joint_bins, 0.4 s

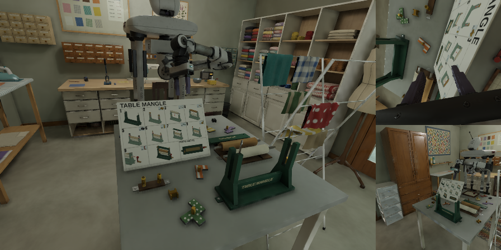R joints -66 101 64 136 83 92 -13, 612 -30 312, 36 -1 -93, -81 -50 -30, 52. Torso joints 685. Base. Camera 1387 -330 500, -84 37 -39, 38 93 6

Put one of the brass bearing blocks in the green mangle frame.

110 117 145 119 159 123 102 120 128 128 128 128
